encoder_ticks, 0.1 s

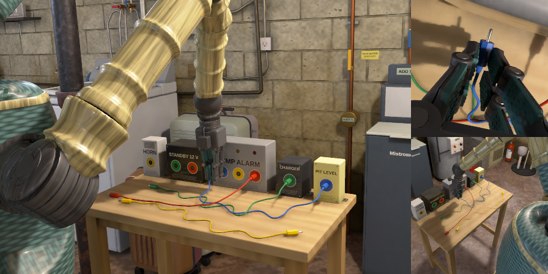R joints 137 6 32 104 -40 -42 39, 722 3 65, 8 2 -100, 22 -98 0, 13. Torso joints 522. Camera -329 -994 507, 70 68 -22, 69 -72 -5
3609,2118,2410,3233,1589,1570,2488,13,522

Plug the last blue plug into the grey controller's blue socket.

3605,2117,2411,3224,1591,1566,2484,0,522
